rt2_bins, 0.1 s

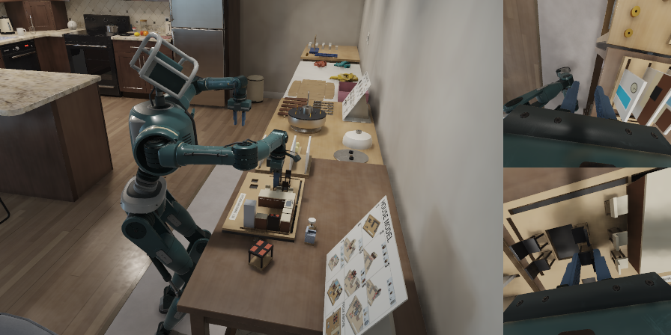R 498 -45 67, 0 1 -100, -26 -97 -1, 24. L 350 361 188, 0 1 -100, 95 -32 -1, 30. Base. Camera 300 -1437 855, 6 89 -46, 100 -6 1

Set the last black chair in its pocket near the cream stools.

0 127 128 125 128 128 128 212 128 128 128 128 128 128 186 128 128 128
